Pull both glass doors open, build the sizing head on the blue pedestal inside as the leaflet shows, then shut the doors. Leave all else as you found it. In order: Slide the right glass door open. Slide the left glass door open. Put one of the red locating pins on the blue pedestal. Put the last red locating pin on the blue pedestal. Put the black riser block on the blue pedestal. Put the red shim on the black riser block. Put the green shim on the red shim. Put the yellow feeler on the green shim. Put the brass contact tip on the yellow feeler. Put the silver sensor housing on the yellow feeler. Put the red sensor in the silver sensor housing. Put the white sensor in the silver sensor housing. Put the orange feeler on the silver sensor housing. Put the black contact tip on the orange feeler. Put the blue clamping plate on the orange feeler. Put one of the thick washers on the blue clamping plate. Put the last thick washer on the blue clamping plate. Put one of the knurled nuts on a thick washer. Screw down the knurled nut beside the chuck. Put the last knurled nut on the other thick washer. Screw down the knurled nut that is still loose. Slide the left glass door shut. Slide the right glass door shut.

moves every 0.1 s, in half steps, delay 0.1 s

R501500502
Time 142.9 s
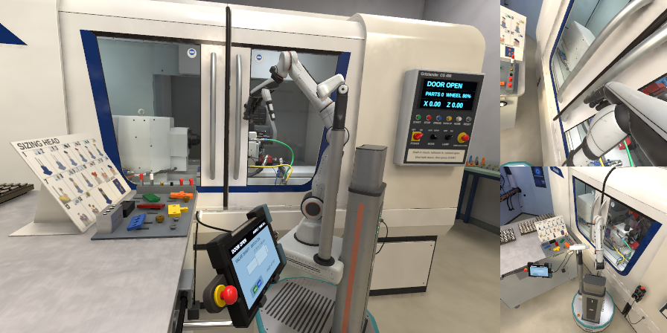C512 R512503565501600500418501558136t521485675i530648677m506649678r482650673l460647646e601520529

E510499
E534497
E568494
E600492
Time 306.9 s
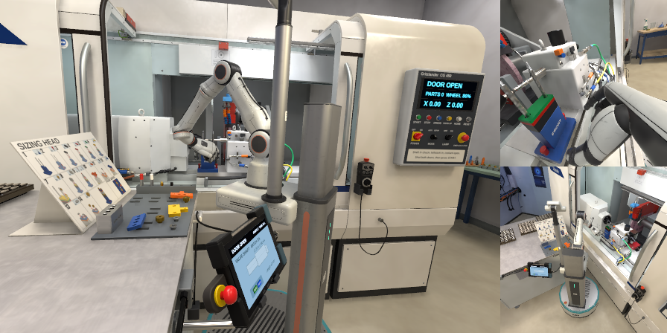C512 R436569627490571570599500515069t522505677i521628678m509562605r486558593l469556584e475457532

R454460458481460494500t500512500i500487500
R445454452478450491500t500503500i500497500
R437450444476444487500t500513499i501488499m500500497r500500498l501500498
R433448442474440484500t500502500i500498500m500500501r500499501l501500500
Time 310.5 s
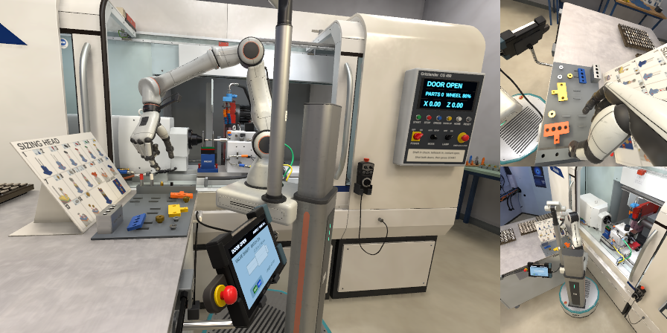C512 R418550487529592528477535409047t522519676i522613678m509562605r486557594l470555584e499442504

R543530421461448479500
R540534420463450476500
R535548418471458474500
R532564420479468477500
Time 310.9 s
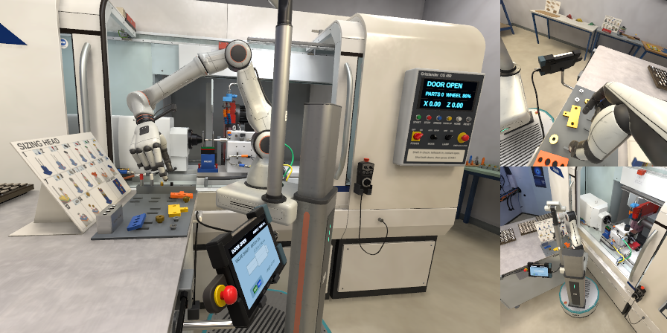C512 R426557468533593516519510402047t522519676i522613678m509562605r486557594l470555584e487446501

R523568437488482484500
R514558457494494492500
R509544473496500497500
R507530483
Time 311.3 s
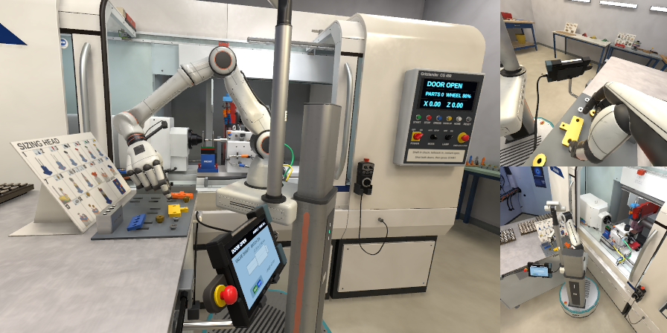C512 R431570455541590514532501405047t522519676i522613678m509562605r486557594l470555584e473454495

R505516493
hold
R501500502
hold
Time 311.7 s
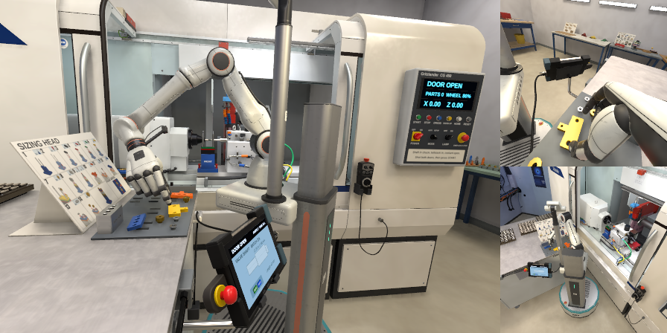C512 R431574454541590514531500405047t522519676i522613678m509562605r486557594l470555584e471455494

hold
hold
R503498501
hold
R504498503
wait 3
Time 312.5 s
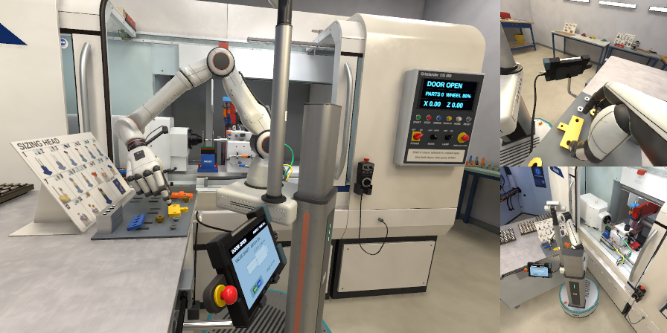C512 R431574454541590513531500405047t522519676i522613678m509562605r486557594l470555584e471455494

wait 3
R509504504
R517512507
R524518508
R526524507
R521526505500498500500
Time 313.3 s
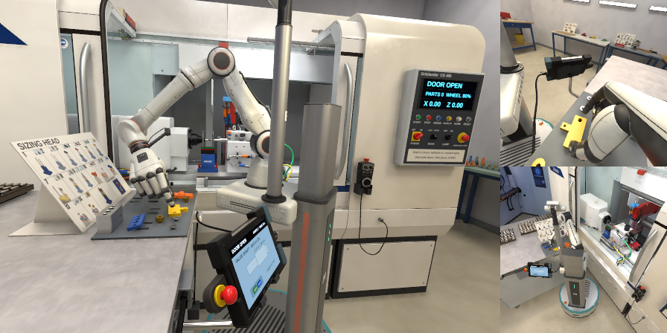C512 R434576455541590513531500405047t522519676i522613678m509562605r486557594l470555584e471455494

R511524504
R505518502
R503512501
R501506502
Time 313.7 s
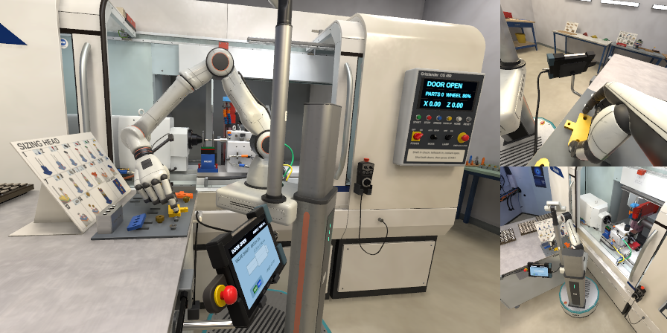C512 R436581456541590514532500405047t522519676i522613678m509562605r486557594l470555584e470456494

hold
hold
Rt500504500i500497500
Rt500509500i500492500
Rt500512500i500488500
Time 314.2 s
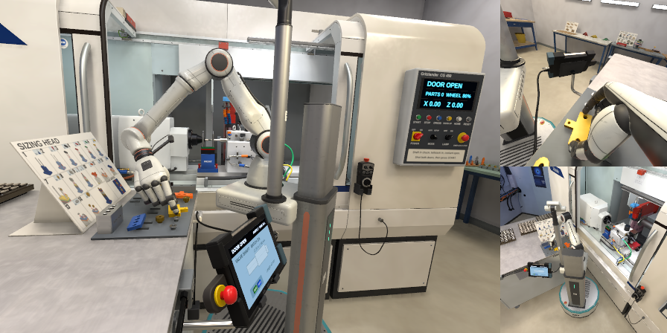C512 R436582456541590514532500405047t522520676i522613678m509562605r486557594l470555584e469456494

Rt500511500i500488500
Rt500502500i500497500r500500499
Rt500510498i501490498m500500497r500501497l500500498
Rt501518497i502482497m500499495r500500496l501500496
Rt501520496i502479496r500500496l501501496
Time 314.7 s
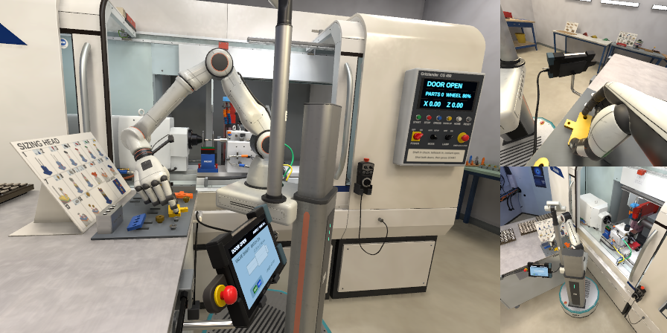C512 R436582456541590513532500405040t522525677i521609679m509562605r486557594l470555584e470456494

Rm500500495r500500496l501501496
Rm500500495r500500496l501501496
Rm500500496r500501496
R504494503t501520497m500500496r500501496l500501497
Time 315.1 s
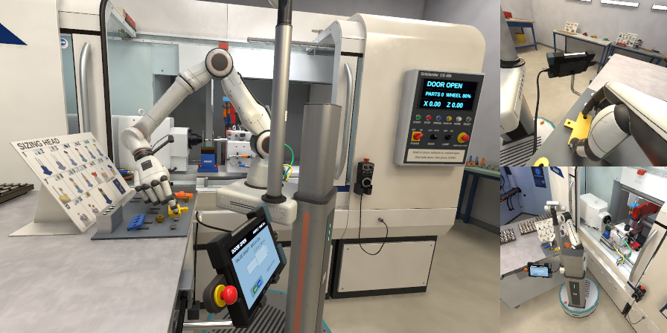C512 R436582456541590513532500405040t522525677i522610678m509562599r486557588l470557579e470456494

R504488503m500500496r500501496l500501497
R503476501
R502468499m500501496r500501497l500501497
R502466499
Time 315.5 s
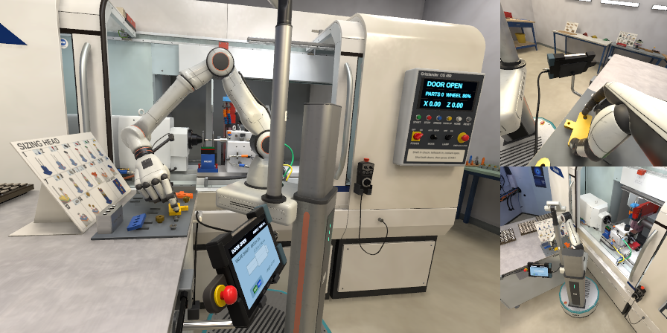C512 R437581456541590514532500405040t522524677i522609678m509562593r486558583l470558575e471455494

R502468499m500502498r499502498l500501498
R501474502
R501480502
Rm500500499r500502499
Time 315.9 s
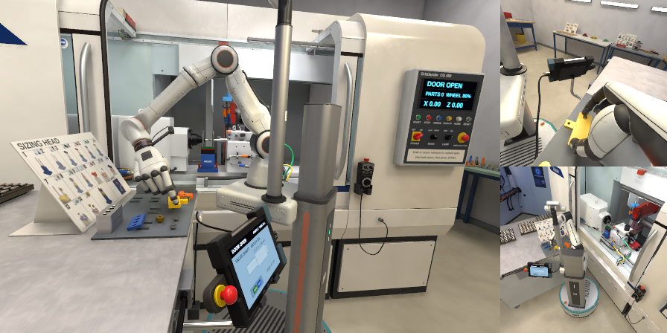C512 R436574456540591514532500405041t522524677i522609678m509563590r486559580l469559572e475453495

hold
R503498501
hold
hold
hold
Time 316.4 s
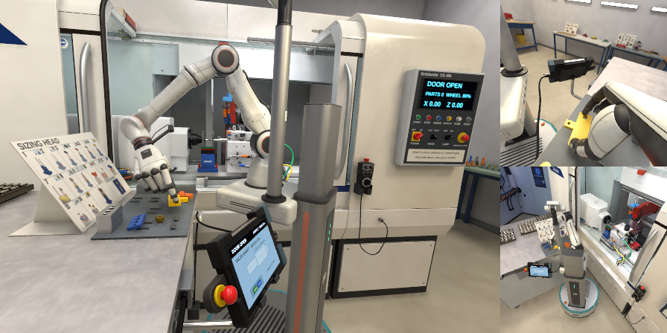C512 R437572456541590514532500405041t522524677i522609678m509564589r486561580l469559572e475452495

R482496500500498500500
R462494499500496500500
R441494498500494500500
R428498498500492500500
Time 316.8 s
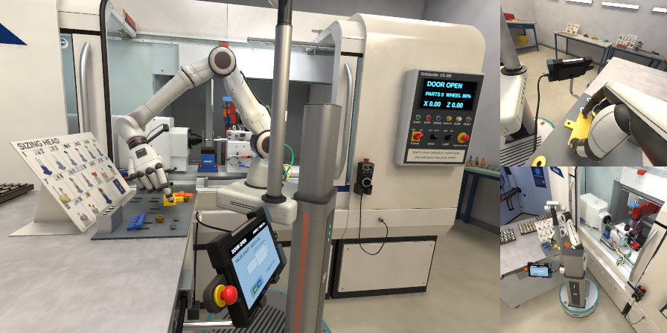C512 R432572456540590514533500406041t522524677i522609678m509564589r486561580l469559572e472454494

R437512498500492500500
R455526500498494501500
R480530501
R494528501
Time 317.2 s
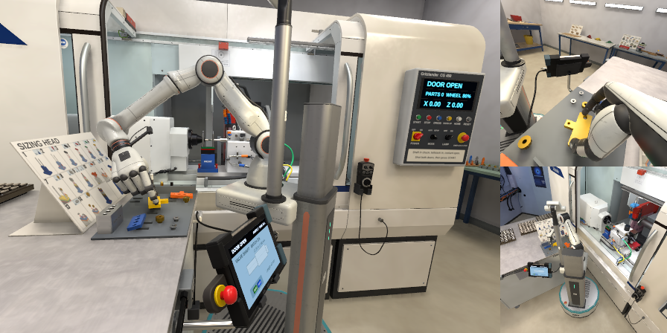C512 R418576455540590516538499408041t522524677i522609678m509564589r486561580l469559572e461462492

R501520502
R503510501
R503504501500500500500
hold
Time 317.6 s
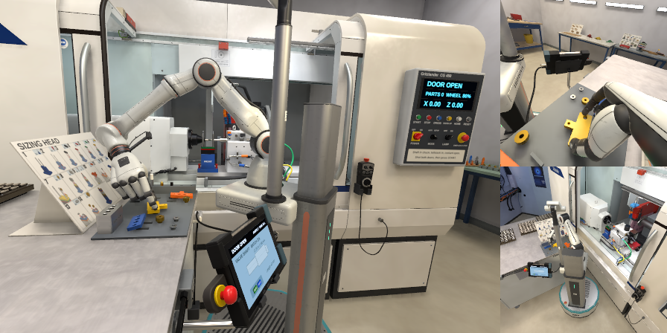C512 R418580455540590516538499408041t522524677i522609678m509564589r486561580l469559572e459465492

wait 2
R503498501
R503500501
R503504501
R503506501
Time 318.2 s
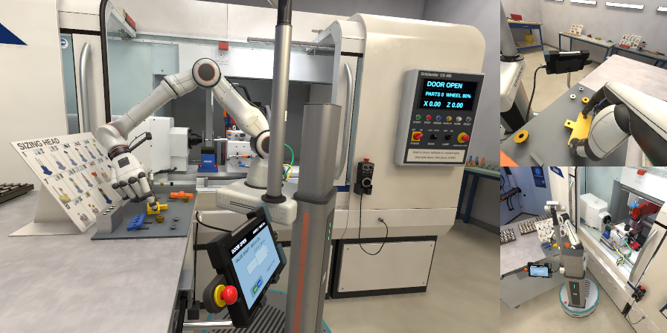C512 R418580455540590516538499408041t522524677i522609678m509564589r486561580l469559572e458465492

R503506501
R503498501
hold
hold
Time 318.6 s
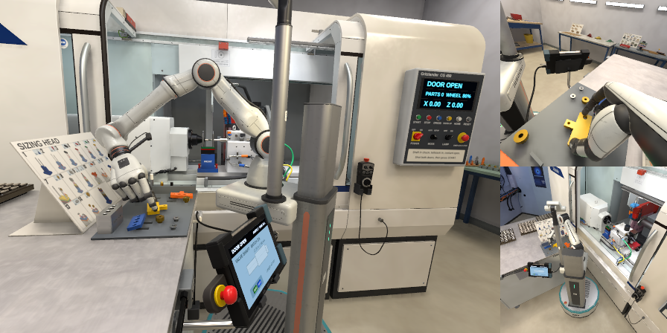C512 R418581455540590516538500408041t522524677i522609678m509564589r486561580l469559572e458465491

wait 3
Rt500518497i501482497m500500501r500500501l500500501
Rt500509499i501491499m500499507r500498506l501498505
Rt499499500i500501500m500497511r500496512l501497510
Rt499495500i500505500m500500509r500498507l501498506
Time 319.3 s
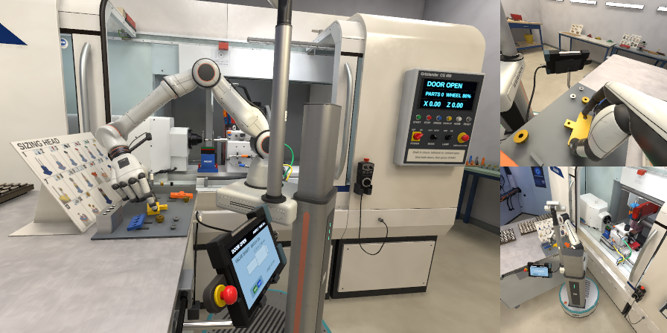C512 R418581455540590516538499408041t522524677i521609678m509563591r486560582l469558574e458465492

Rt499494500m500501509
Rt499494500m500500507r500500503l500500502
Rr500500503
Rt500498500r500500503
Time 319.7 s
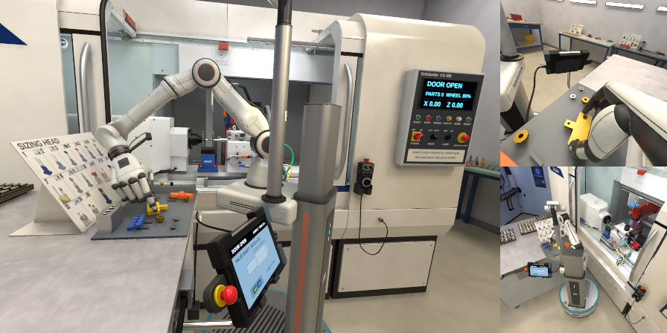C512 R418580455540590516538499408047t521519677i521614678m509562604r486558590l469556580e458465492

R503494501r500499502l501500502
R503488501
R503480501t500501500l501500502
R503472501t500502500l500499501
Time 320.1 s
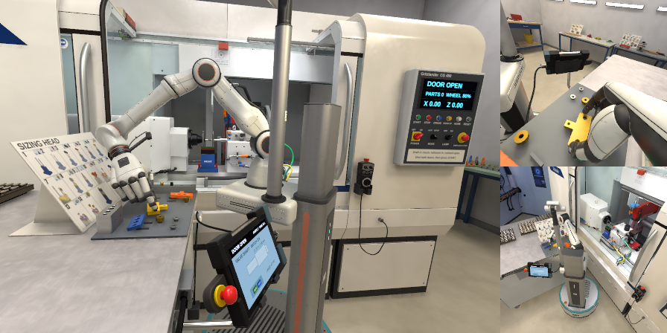C512 R418579455540590516538499408049t521517677i521614678m509561606r486557593l470556583e459465492

R503472501
R503480501
R503488501
hold
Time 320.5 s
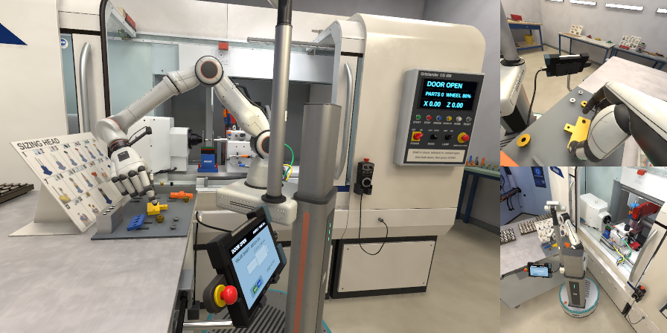C512 R418575455540590516538499408047t521519677i521614678m509561606r486557594l470555585e461463492

hold
hold
R510474502498500505500t500494500i500506500
R516456501498500510500t500489500i500511500
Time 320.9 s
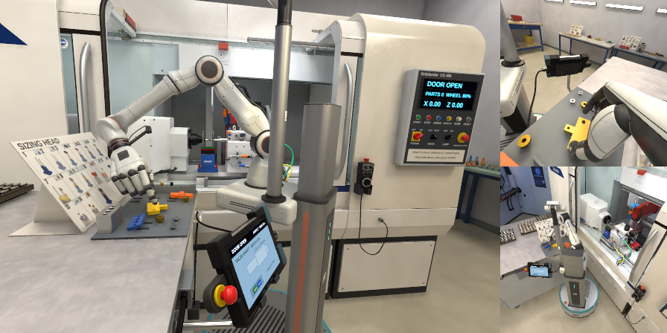C512 R418574455540590516538499408047t521519677i521614678m509561606r486557594l470555585e461463492

R501476497497500513500t500487500i500513500
R479516495498500510500
R473532495498500505500
R483526497
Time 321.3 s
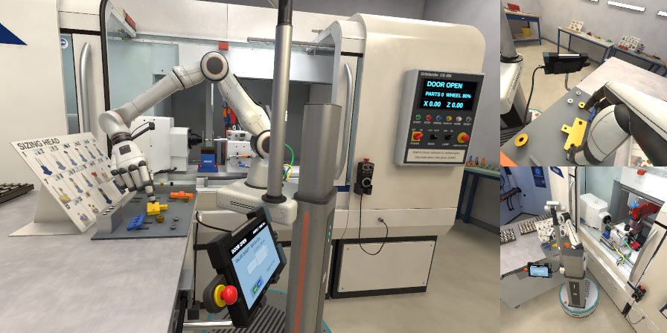C512 R416572454533593514538501408067t521506677i521628678m509561606r486557594l470555585e465459493

R493512499
R500502500
hold
hold
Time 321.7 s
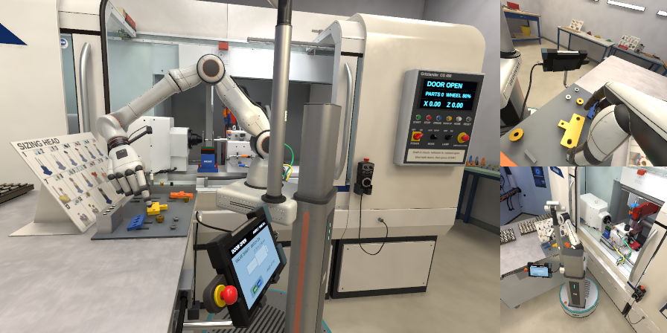C512 R414575454532594514538501408068t521505677i521628678m509561606r486557594l470555585e462462492

hold
R506506504
R512514505500502500500
R517524507
R520528508
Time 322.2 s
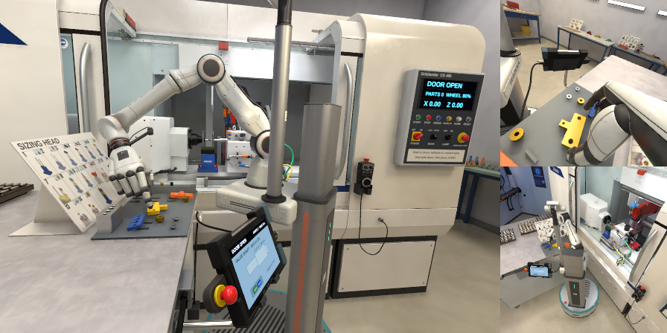C512 R415576454532594514538501407068t521505677i521628678m509561606r486557594l470555585e462461492

R514526506
R509524504
R504518503
R503512501
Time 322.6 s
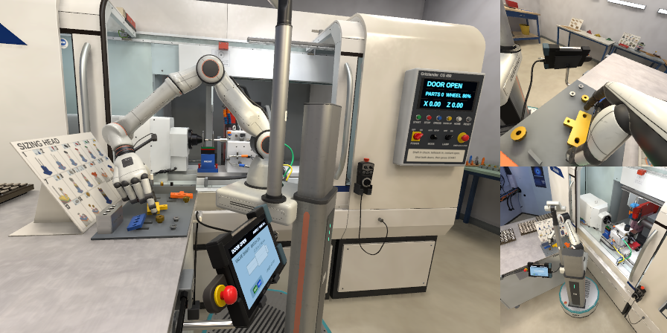C512 R418582455533594514537501407068t521505677i521628678m509561606r486557594l470555585e462462492

hold
R503500501
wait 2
Rt500505500i500495500
Rt500511500i500489500
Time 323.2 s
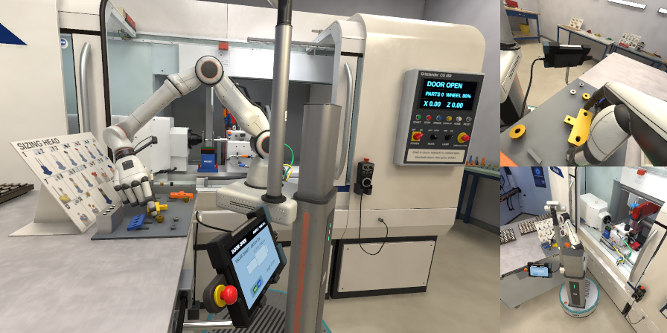C512 R418584455532594514537501407068t521505677i521628678m509561606r486557594l470555585e461463492

Rt500512500i500488500
Rt500511500i500488500
Rt500502500i500497500m500500499
Rt501508500i501491500m500500496r500501497l501501497
Rt501516499i502484499m500499495r500500496l501501496
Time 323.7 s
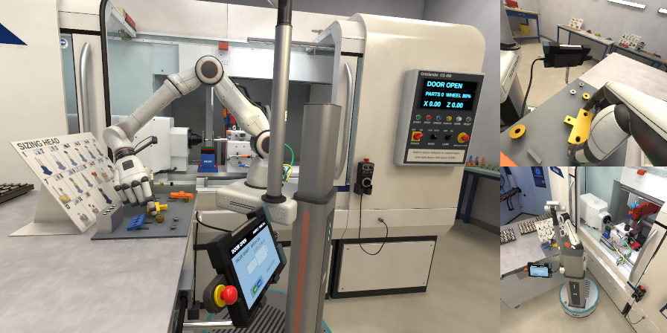C512 R418584455532594514537501407057t521512677i521620678m509561606r486557594l470555585e461463492

Rt501517499i502483499m500500495r500500496
Rt501519499i501481499m500500495r500500496l501501496
Rm500500495r500500496
R503494501m500500496r500500496l501501497
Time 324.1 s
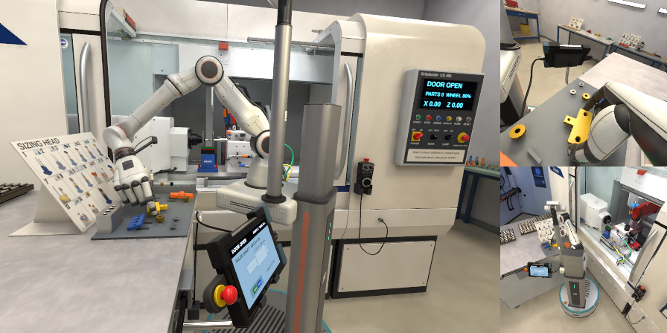C512 R418584455532594514537501407056t521513677i522619678m509561600r486557589l470556581e461463492

R503490501m500500496r499501496l500501497
R503482501m500500496r499501496l500501497
R503472501m500500496r500501496l500501497
R503466501m500501497r500501497l500501497
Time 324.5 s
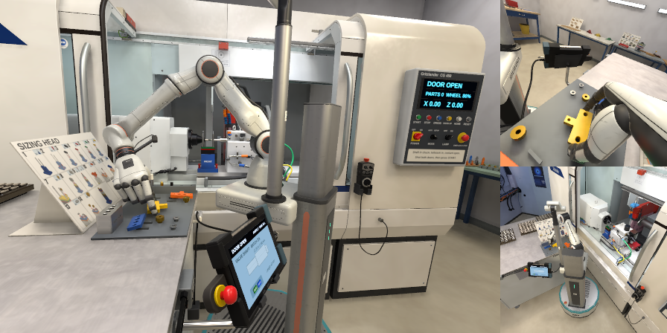C512 R418583455532594514537501407056t521513677i521619678m509561593r486557584l470558576e462462493

R502466499
R502470499m500502498r499502498
R500476500
R501484502
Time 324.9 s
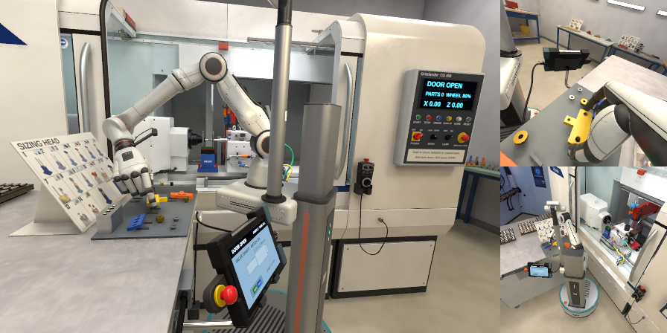C512 R418576455532594514537501407056t521513677i521619678m509563590r486559580l469559573e465460493

Rr500502499
hold
R503498501
hold
hold
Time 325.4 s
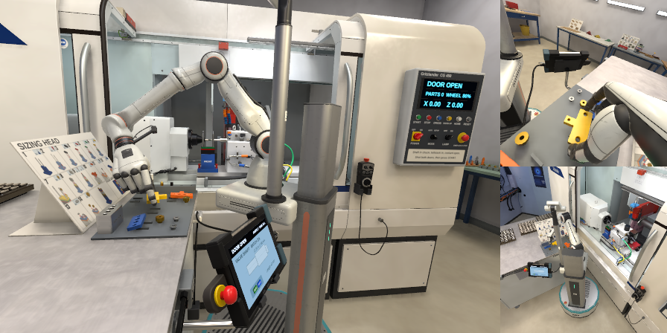C512 R418574455532594514537501407057t521513677i521619678m509564589r486561579l469559572e465459493

R503478501
R502454504501502502500
R497430513504510504500
R492414524507520505500
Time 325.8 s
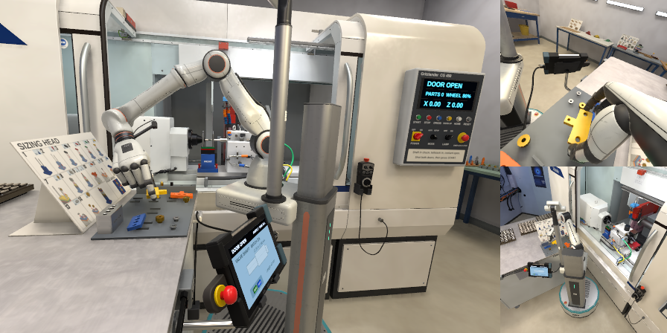C512 R418568456532594514536502407057t521513677i521619678m509564589r486561579l469559572e467457494

R483398542513534509500
R475386557519546511500
R470384566522552509500
R469388567524556508500
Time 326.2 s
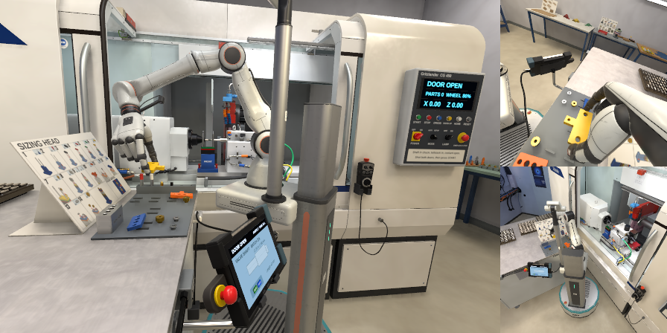C512 R413549464529594515513512402057t521513677i521619678m509564589r486561579l469559572e481449499

R469386569526560507500
R473388571526560503500
R477394574523562502500
R480404572521564501500
